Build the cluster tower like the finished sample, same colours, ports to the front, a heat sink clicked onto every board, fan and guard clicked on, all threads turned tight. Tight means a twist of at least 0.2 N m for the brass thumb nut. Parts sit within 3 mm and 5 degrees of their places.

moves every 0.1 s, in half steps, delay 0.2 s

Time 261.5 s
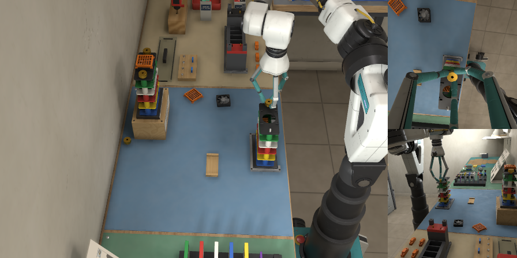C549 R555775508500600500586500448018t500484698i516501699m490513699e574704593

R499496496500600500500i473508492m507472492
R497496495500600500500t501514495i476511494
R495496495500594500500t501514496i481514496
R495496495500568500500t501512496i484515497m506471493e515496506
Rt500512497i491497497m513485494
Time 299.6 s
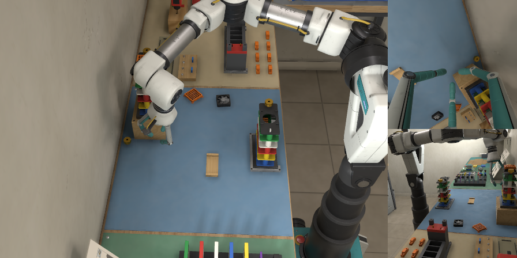C549 R466791489485595527450469581033t500477699i520512699m480512699e526706542

R424538543521424480500
R423540547521424480500
R423544553524426479500
R427546554521430480500
R441544549516448485500
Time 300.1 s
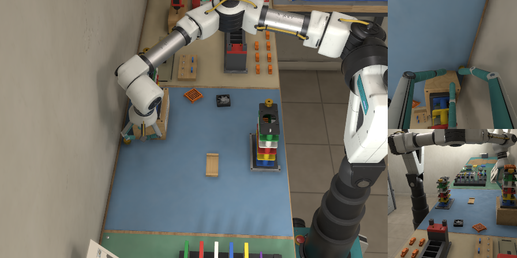C549 R450799498482593532411471536033t500477699i520512699m480512699e524711537

R458536537510470492500
R478524522
hold
R500500500500498502500
hold
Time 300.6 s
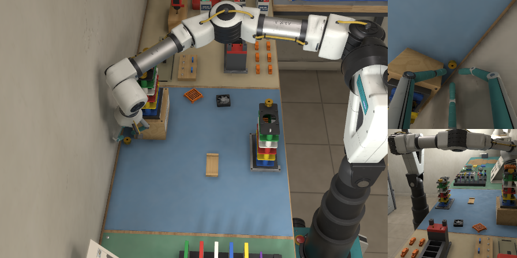C549 R438808508481592535402479501033t500477699i520512699m480512699e522717532

hold
R503514497
R503530497
R505546497501500502500
R504548499
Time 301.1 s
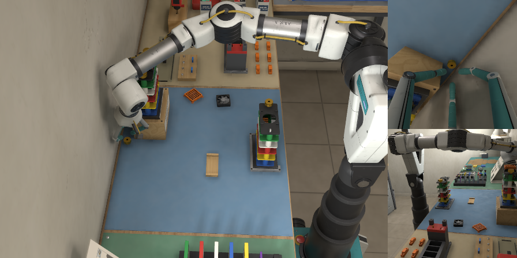C549 R437808508480592535402478500033t500477699i520512699m480512699e523717533

R505544497
R505536497
R503522497
hold
hold
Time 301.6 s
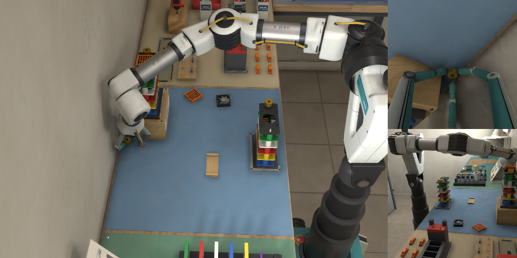C549 R438819508479591535403477500033t500477699i520512699m480512699e522723532

Rt500502500i498499500m501499500
Rt500504500i496498500m503498500
Rt500504500i496498500
Rt500504500i496498500m503498500
Rt500504500i496498500m503498500
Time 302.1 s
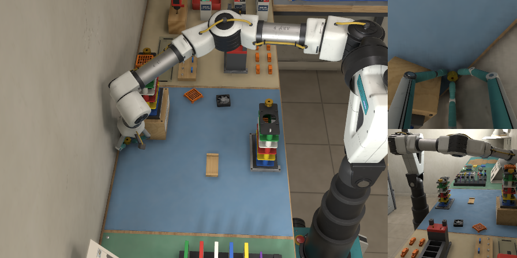C549 R438820508479591535403477500028t500480699i517510699m482510699e522723531

Rt500501500i499499500m501499500
Rt500504498i494496498m507496498
Rt500507497i491495496m510495496
Ri492495497m509495497
Rt500507498i492495497m510495497
Rm509494497
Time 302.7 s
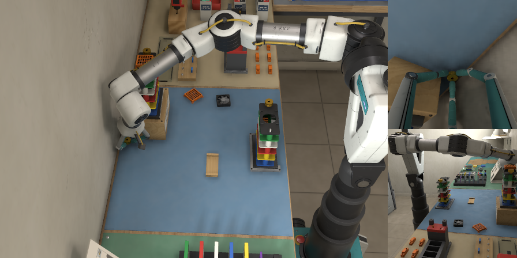C549 R438820508479591535403477500022t500483698i514508699m484509699e522723531

Ri491496497
hold
hold
R503486497
R503474495
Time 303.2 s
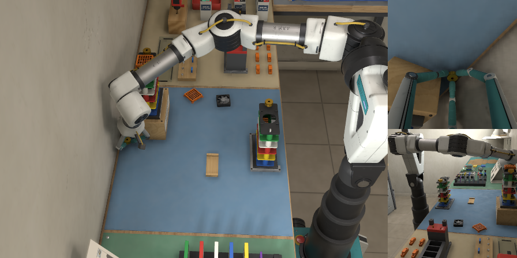C549 R438820508479591535403477500021t500483698i514508699m484509699e522723531

R505460489
R508452483
R510444476
R512438474
R510442474
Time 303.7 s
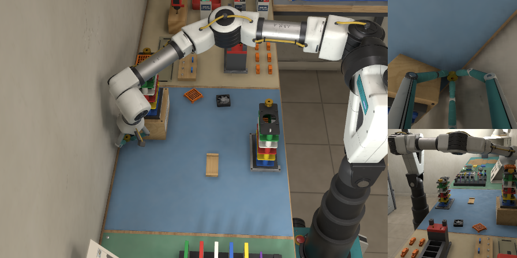C549 R438814506478591535403477500021t500483698i514508699m484509699e522720532

R511452480
R507472487t500507498i490495497m511493496
Rt500509498i488494496m513493496
Ri487494495m514492495
Rt500510498i487494496
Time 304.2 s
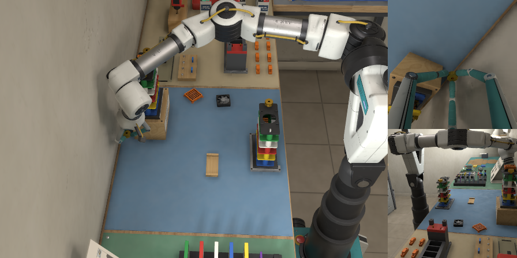C549 R440805502478591535403477500021t500483698i514508699m484509699e522715532

hold
R505494497t500509497m514491495
R511478497500502500500
R522458493498504500500
R548434489498512500500
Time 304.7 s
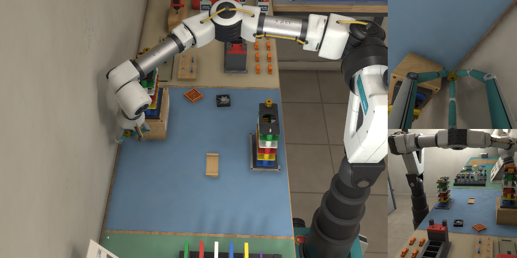C549 R440804502479591535403477500021t500484699i514508699m484509699e522715532

R576422485496518499500t500507498i489495496m512493496
R599422481496526499500t500505499i492496497m510494497
R612426478496528499500t500505499i493497498
R619434475497532497500t500506499i492496498m510495497e519458533
R623440474497534497500t500507498i491495497m512494496e518462529
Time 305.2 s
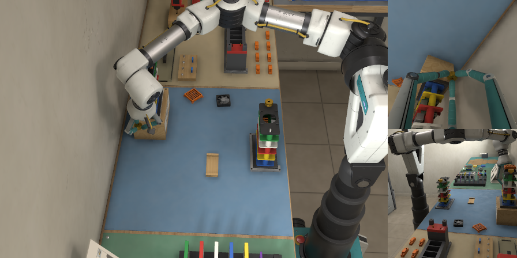C549 R453791500482592535403477511017t500485699i512507698m486508699e525707538

R625444475497538497500t500508497i489494496m513493495e518464527
R625448475497540497500e515472522
R625450475497542495500t500507498m513492495e515476522
R626452473499544496500e512480517
R628456473499544496500e514466510
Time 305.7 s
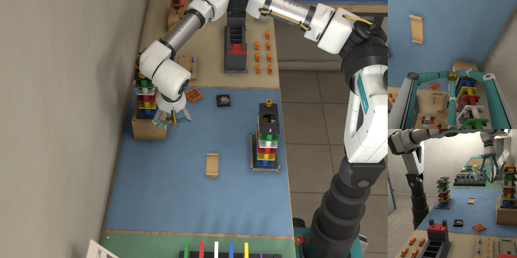C549 R480779495492593536409478536016t500486698i512507699m486508699e529698544

R628458473501544496500e516454504
R630460474503544497500e516456504
R630462474503542497500e517452498
R630464472503540497500e518448494
R632468472505538497500e516454494
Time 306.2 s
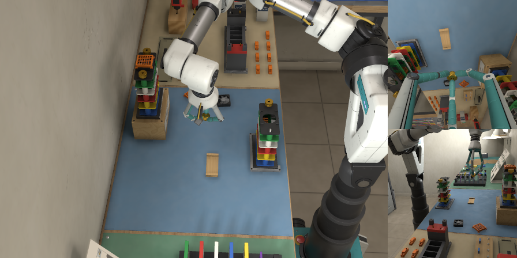C549 R507770489505593536425480563016t500486698i512507699m486508699e532690546

R634470473505536497500e512466493
R632474474505532497500t500506499i491496497m511493496e510474494
R630478474505530497500t500507498i490495496m513493495e508476492
R623484476505526497500i489495496m514492494e505478487
R602496479504518499500m513492494
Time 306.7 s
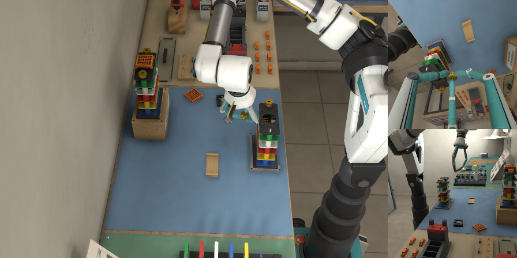C549 R536764484516592536443479580017t500486699i512507699m486508699e535680544

R576504483502512499500t500506498i491496497m512493495
R544506490t500505499i492497498m511494496
Rt500504499i494497498m510494496
hold
hold
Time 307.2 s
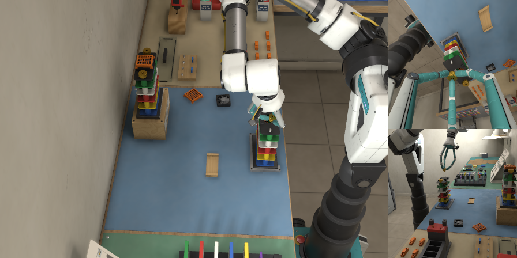C549 R554764480520591536453477585017t500485699i512507699m486508699e535677540

Ri494498498
R501502496500500498500
R498516493504500493500
R494530490510498486500
R490540489515498481500
R490540489515498481500
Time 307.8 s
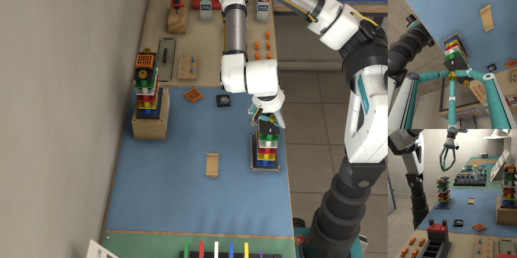C549 R554765480522591536452478585017t500485699i512508699m486508699e535678540

R494530490
hold
R502502499500500498500
R502498499500500500500
hold
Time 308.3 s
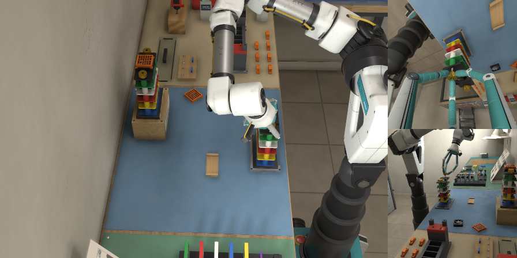C549 R552772479531585543449476583017t500485699i512508699m486508699e529685533

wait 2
R503498497
R503500497
R503502497
R503506497
R502510499
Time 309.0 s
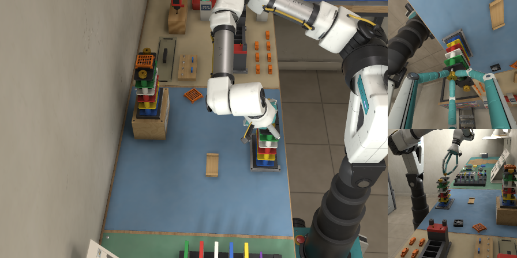C549 R553772479531585543449476583017t500485699i512508699m486508699e529685533

R502512499
hold
hold
R501500496
Rt500505498i492496497m512492494
